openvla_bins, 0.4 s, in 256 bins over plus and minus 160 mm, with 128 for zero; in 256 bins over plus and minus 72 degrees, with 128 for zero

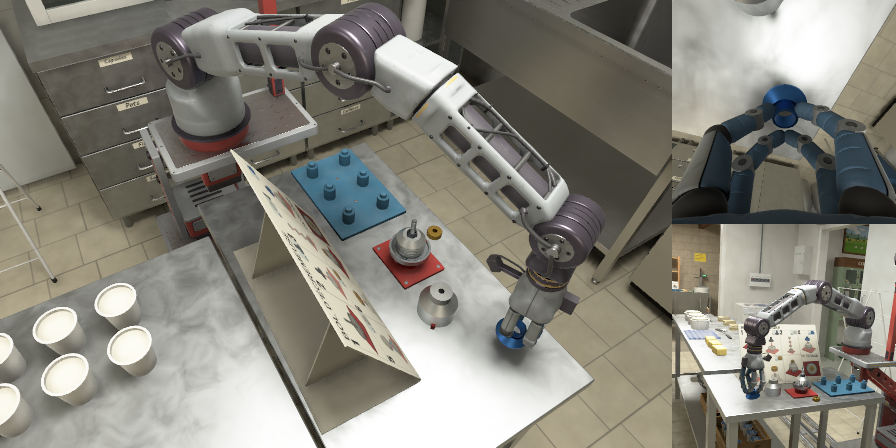R 322 182 819, 5 69 72, 63 -58 51, 20, tips 19 -16 146, 18 20 146, -18 6 147, -18 -5 147. Base. Camera 1657, -1 -66 -75

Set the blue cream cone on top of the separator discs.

80 59 136 128 128 128 11 128 128 128 128 128 128 128 128 128 128 128 128 128 128 128
